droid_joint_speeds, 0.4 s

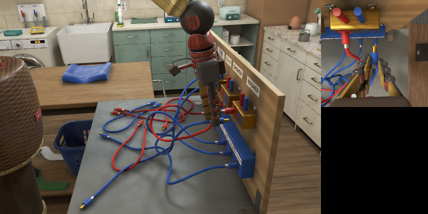R joints 22 50 14 63 6 43 -26, 785 -276 271, 19 0 -98, 1 -100 0, 16. Torso joints 478. Base. Camera 593 -995 664, 5 90 -44, 100 -8 -4

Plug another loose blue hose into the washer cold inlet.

[-0.03, -0.02, 0.01, 0.02, -0.01, -0.01, 0.03, 1.00, 0.000, 0.000, 0.000, 0.000]
